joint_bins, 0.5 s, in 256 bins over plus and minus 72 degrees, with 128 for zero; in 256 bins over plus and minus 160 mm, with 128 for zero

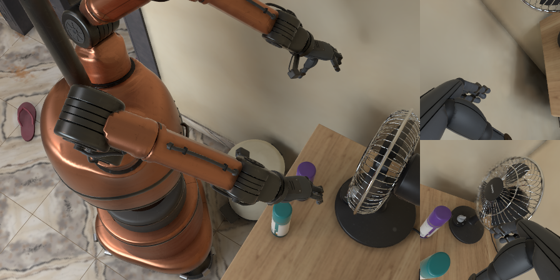R joints 34 1 2 116 14 22 -50, 409 -399 1231, 0 0 -100, 100 0 0, 81, tips 13 -10 103, 18 89 104, 3 90 105, -11 90 102. L joints -47 52 -29 86 -29 24 51, 577 -62 1172, 0 0 -100, -100 0 0, 81, tips 13 10 103, 18 -89 104, 3 -89 105, -11 -90 102. Torso joints 287. Camera 232 -766 2291, 2 46 -89, 98 -20 -8

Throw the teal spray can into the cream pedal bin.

128 128 128 128 128 128 128 255 128 128 128 128 128 128 128 128 128 128 128 128 128 128 128 128 128 128 128 186 169 79 113 131 108 115 128 108 121 126 114 121 128
